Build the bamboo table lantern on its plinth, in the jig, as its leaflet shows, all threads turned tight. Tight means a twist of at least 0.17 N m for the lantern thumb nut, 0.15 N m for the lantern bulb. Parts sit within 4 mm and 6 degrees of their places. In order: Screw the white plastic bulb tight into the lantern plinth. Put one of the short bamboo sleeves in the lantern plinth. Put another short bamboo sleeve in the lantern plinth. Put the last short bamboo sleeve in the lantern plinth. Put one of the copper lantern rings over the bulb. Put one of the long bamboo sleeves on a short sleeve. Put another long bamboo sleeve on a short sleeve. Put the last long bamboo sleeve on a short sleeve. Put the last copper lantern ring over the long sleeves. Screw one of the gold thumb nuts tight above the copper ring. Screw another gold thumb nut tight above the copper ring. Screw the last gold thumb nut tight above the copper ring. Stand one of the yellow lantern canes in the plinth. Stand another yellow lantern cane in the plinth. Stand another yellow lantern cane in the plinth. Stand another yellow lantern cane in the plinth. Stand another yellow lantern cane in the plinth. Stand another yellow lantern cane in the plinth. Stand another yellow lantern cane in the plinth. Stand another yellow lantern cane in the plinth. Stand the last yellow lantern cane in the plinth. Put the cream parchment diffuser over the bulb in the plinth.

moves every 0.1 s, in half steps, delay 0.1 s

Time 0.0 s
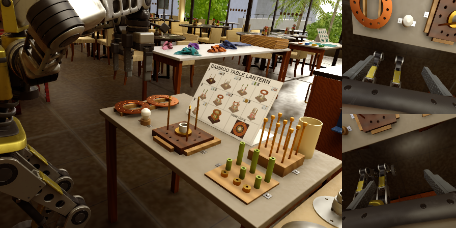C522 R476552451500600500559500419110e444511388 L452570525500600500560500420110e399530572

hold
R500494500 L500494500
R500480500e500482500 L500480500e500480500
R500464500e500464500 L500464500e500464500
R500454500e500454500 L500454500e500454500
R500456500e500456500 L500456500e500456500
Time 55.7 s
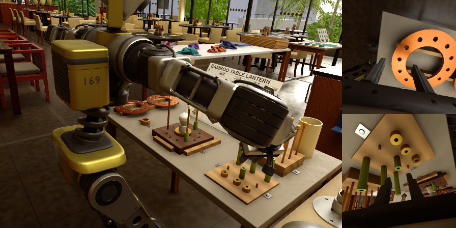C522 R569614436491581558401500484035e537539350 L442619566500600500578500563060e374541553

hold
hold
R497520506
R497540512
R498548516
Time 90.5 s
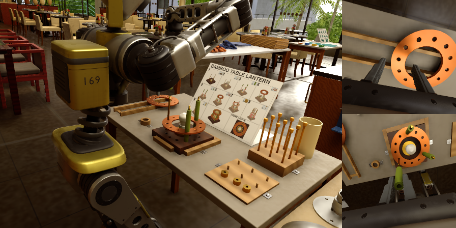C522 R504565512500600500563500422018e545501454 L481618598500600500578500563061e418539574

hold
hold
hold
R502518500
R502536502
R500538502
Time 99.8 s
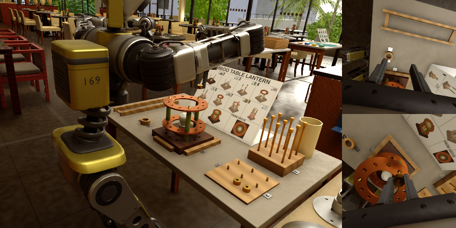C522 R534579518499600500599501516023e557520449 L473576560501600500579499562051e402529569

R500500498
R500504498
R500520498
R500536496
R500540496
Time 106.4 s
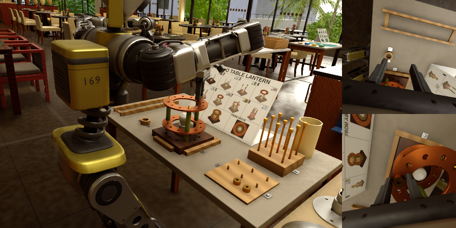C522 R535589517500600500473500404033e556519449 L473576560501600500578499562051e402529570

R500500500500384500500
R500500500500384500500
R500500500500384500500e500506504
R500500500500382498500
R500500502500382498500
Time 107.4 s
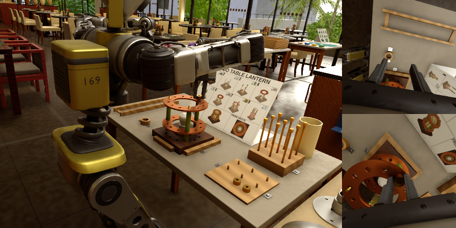C522 R535590517500600500598500519024e558526449 L473576560501600500578499562051e402529570

hold
R500500500500500500492
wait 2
R500500500500548500500
R500500500500596500500
R500500500500614500500e496484504
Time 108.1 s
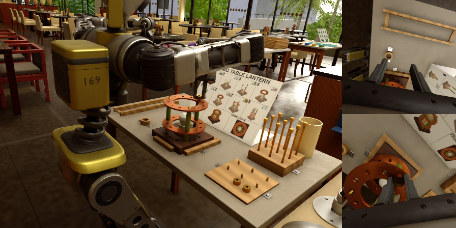C522 R535590517500600500600500496024e558526449 L473576560501600500578499562051e402529570

R500500500500616500500
R500500500500616500500
R500500500500616502500
R500500500500618502500e496486502
R500500500500618500500
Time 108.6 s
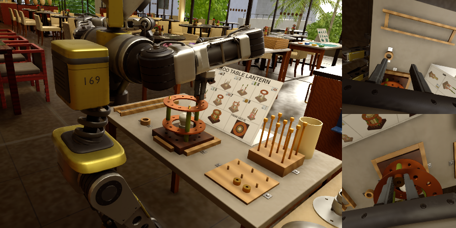C522 R535590517500600500534500406024e557522449 L473576560501600500578499562051e402529570

R500500500500616500500
R500500500500616500500
R500500500500616500500e494482503
R500500500500616500500
R500500500500618500500
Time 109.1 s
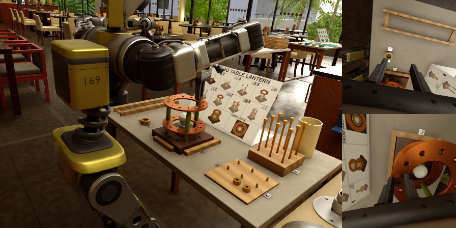C522 R535590517500600500434500425024e556517450 L473576560501600500578499562051e402529570

R500500500500618500500
R500500500500616500500e490478503
R500502500500616500500
R500502500500616500500 L500500502
R500502500500616500500
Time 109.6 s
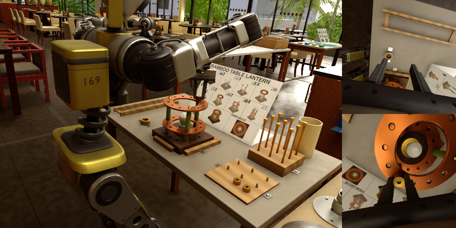C522 R535590517500600500403500523024e553513451 L473576560501600500578499562051e402529570

R500502500500616500500
R500502500500616500500
R500502500500618500500e483474506
R500502500500618500500
R500502500500616500500
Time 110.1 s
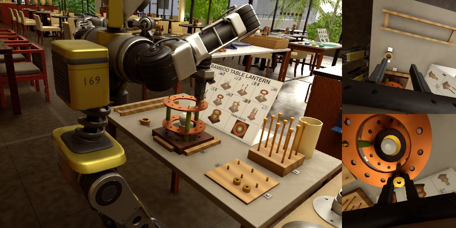C522 R535590517500600500464500593024e551508452 L473576560501600500578499562051e402529569

R500502500500616500500
R500502500500616500500
R500502500500616500500
R500502500500616500500
R500502500500608500510
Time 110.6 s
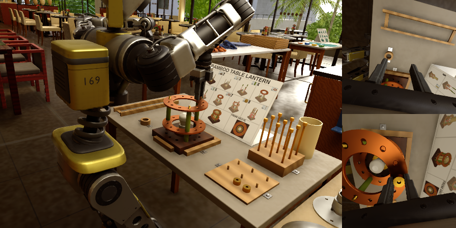C522 R535590517500600500573500569024e544501454 L473576560501600500578499562051e402529569

R500502500500570500509
hold
hold
hold
hold
R500498500500452500500
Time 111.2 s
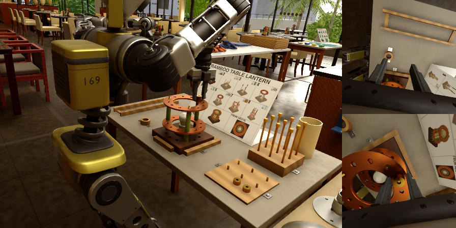C522 R535590517500600500590500543033e542499455 L473576560501600500578499562051e402529569

R500500500500404500500
R500500500500386500500
R500500500500384500500
R500500500500384500500
R500500500500384500500e517520494
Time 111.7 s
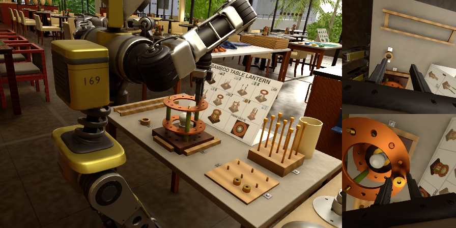C522 R535590517500600500514500599033e549505452 L473576560501600500578499562051e402529569

R500500500500384500500
R500500500500384500500
R500502500500384500500
R500500500502384500500
R500500500502384500500
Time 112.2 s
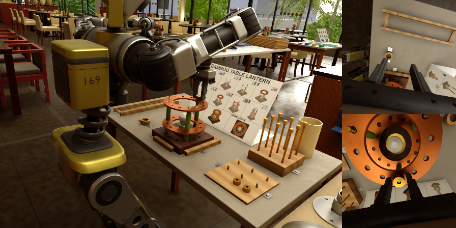C522 R535590517500600500419500559033e553511451 L473576560501600500578499562051e402529570

R500500500500384500500e508516497
R500500500500382500500
R500500502500382500500
R500500500500384500500
R500500500500384500500
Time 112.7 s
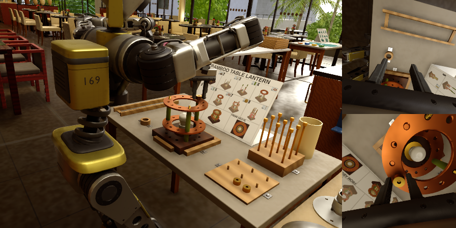C522 R535590517500600500410500457033e555517450 L473576560501600500578499562051e402529570

R500500500500384500500
R500500500500384500500e504510496
R500500500500384500500
R500500500500384500500
R500502500500384500500
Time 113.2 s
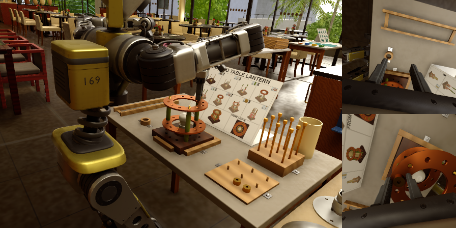C522 R535590517500600500484500401033e556520450 L473576560501600500578499562051e402529569

R500500500500384500500
R500500500500384500500e502506498
R500500500500382500500
R500500500500382500500
R500500500500384500500
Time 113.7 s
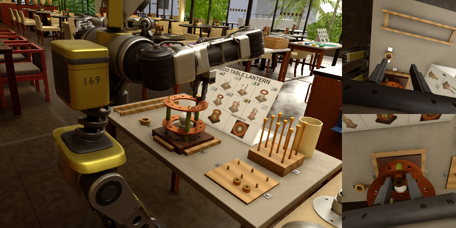C522 R535590517500600500586500449033e558524449 L473576560501600500578499562051e402529569

R500500500500384500500
R500500500500392500484
R500500500500432500500
R500500500500474500500
hold
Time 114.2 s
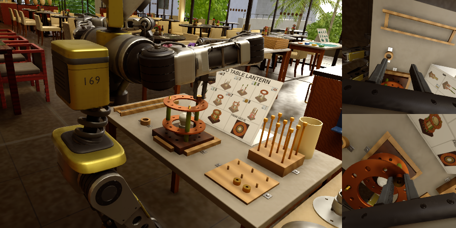C522 R535590517500600500598500520024e558526449 L473576560501600500578499562051e402529569

R500500500500500500492
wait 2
R500500500500548500500e498490500
R500500500500596500500
R500500500500616500500
R500500500500616500500
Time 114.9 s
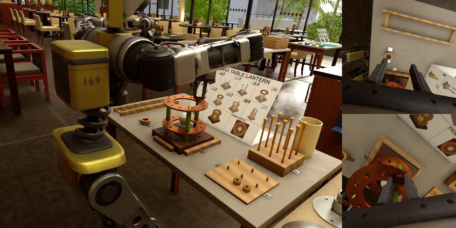C522 R535590517500600500597500475024e558525449 L473576560501600500578499562051e402529569

R500500500500616500500
R500500500500616500500e496484502
R500500500500616500500
R500500500500616500500
R500500500500616500500
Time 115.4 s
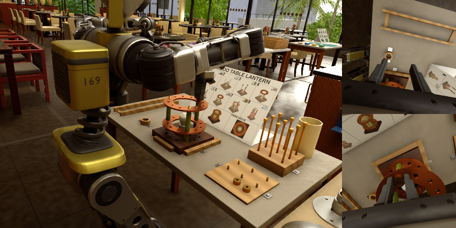C522 R535590517500600500524500403024e557521449 L473576560501600500578499562051e402529570

R500500500500616500500
R500500500500616500500e494482503
R500500500500616500500
R500500500500616500500
R500500500500616500500
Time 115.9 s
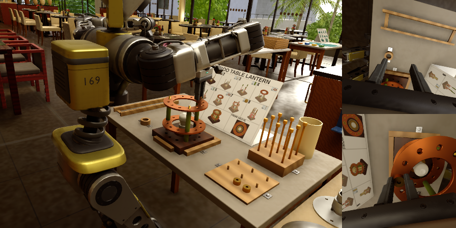C522 R535590517500600500427500432024e556518450 L473576560501600500578499562051e402529570

R500500500500616500500e492480503
R500500500500618500500
R500500500500618500500
R500500500500616500500
R500500500500616500500e487476505
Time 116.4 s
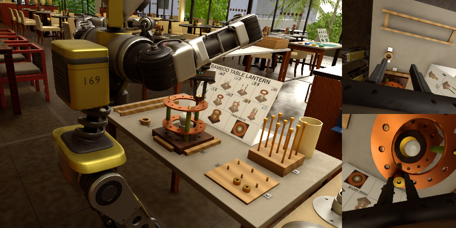C522 R535590517500600500405500533024e553513451 L473576560501600500578499562051e402529569

R500502500500616500500
R500500500500616500500
R500500500500616500500
R500500500500616500500
R500500500500616500500e479472506
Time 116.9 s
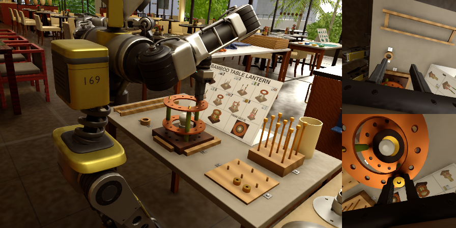C522 R535590517500600500483500599024e550507452 L473576560501600500578499562051e402529570

R500502500500616500500
R500502500500616500500
R500502500500616500500
R500502500500608500510
R500502500500568500509
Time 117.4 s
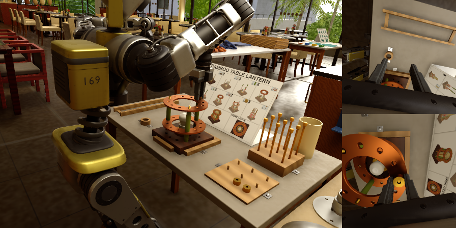C522 R535590517500600500578500562024e544500454 L473576560501600500578499562051e402529569

R500500500500526500500
R500498500
hold
hold
R500500500500452500500
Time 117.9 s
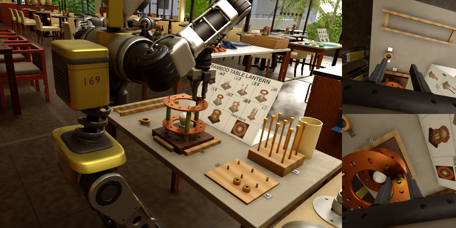C522 R535590517500600500590500544033e543499455 L473576560501600500578499562051e402529569

R500500500500404500500
R502500500500384500500
R500500500500384500500
R500500500500384500500
R500500500500384500500
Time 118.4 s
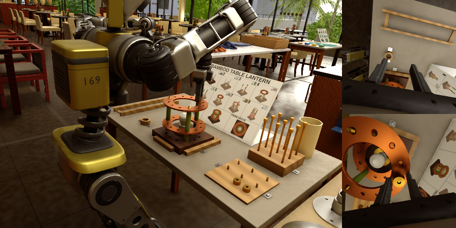C522 R535590517500600500523500597033e548504453 L473576560501600500578499562051e402529569

R500500500502384500500
R500500500502384500500e513518495
R500500500500384500500
R500500502500384500500
R500502500500384500500
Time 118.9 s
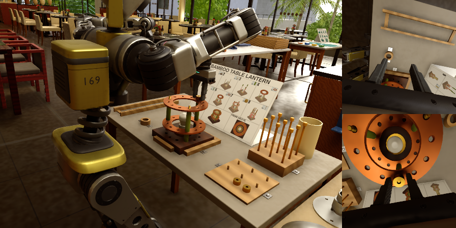C522 R535590517500600500419500558033e553512451 L473576560501600500578499562051e402529570

R500500500500384500500
R500500500502384500500
R500500500502384500500e506512497
R500502500500384500500
R500500500500384500500
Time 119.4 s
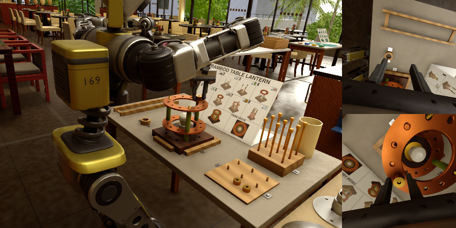C522 R535590517500600500410500456033e555517450 L473576560501600500578499562051e402529569

R500500500500384500500
R500500500500384500500
R500500500500384500500
R500500500500384500500
R500500500500384500500e502508500
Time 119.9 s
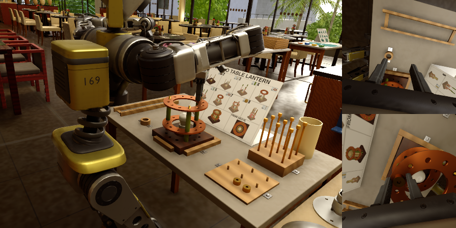C522 R535590517500600500485500401033e557521450 L473576560501600500578499562051e402529569

R500500500500384500500
R500500500500384500500
R500500500500384500500
R500500500500384500500
R500500500500384500500
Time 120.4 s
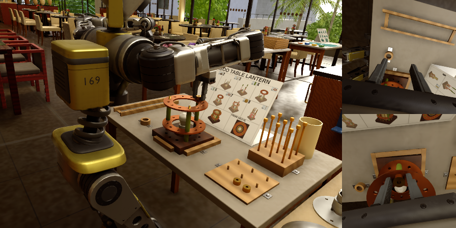C522 R535590517500600500586500449033e558525449 L473576560501600500578499562051e402529569

R500500500500384500500e500504502
R500502500500392500484
R500500500500432500500
R500500500500474500500
hold
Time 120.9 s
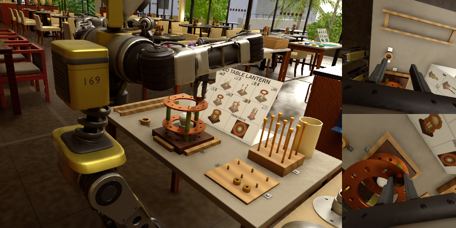C522 R535590517500600500598500519023e558526449 L473576560501600500578499562051e402529569

R500500500500500500494
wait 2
R500500500500550500500
R500500500500596500500
R500500500500614500500
R500500500500616500500e498488500
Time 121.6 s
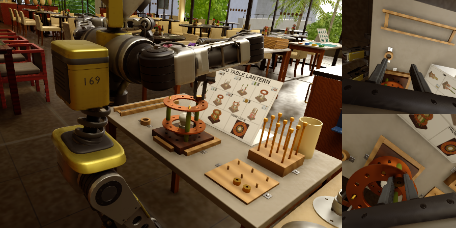C522 R535590517500600500597500475023e558525449 L473576560501600500578499562051e402529569

R500500500500618500500
R500500500500616500500
R498500500500616500500e496484502
R498500500500616500500
R498500500500616500500
